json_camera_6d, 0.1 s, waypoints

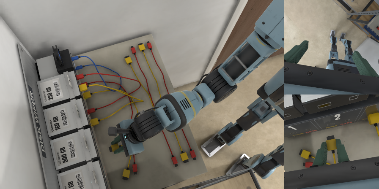R -91 185 968, -54 45 71, -32 -89 33, 23. L 473 299 576, 0 35 94, -66 -70 27, 110. Camera 1030, 0 -36 -93
{"right": {"position": [-0.091, 0.185, 0.968], "rotation": [-0.782, 0.049, -0.621, -0.317, -0.890, 0.328], "gripper": 0.023}, "left": {"position": [0.473, 0.299, 0.576], "rotation": [-0.753, 0.615, -0.233, -0.657, -0.705, 0.266], "gripper": 0.110}}

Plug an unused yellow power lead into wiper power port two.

{"right": {"position": [-0.112, 0.194, 0.983], "rotation": [-0.781, 0.051, -0.623, -0.320, -0.889, 0.329], "gripper": 0.000}, "left": {"position": [0.473, 0.299, 0.576], "rotation": [-0.753, 0.616, -0.233, -0.658, -0.703, 0.269], "gripper": 0.110}}
